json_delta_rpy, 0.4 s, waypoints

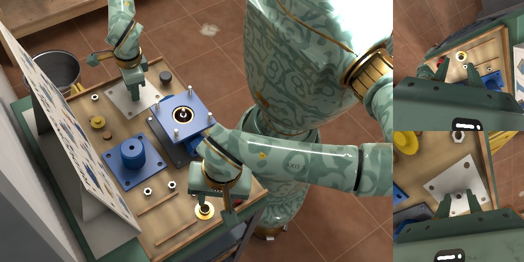R 484 -179 35, 0 0 -100, -19 -98 0, 37. L 511 236 144, -1 0 -100, 78 -63 -1, 42. Base. Camera 742 456 898, -33 -42 -84, -83 55 4

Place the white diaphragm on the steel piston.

{"right": {"position": {"x": -0.8, "y": -0.3, "z": -5.5}}, "left": {"position": {"x": -0.3, "y": 0.0, "z": 0.2}}, "base": {"forward": -0.1, "left": 0.1, "turn_left": 0.0}}
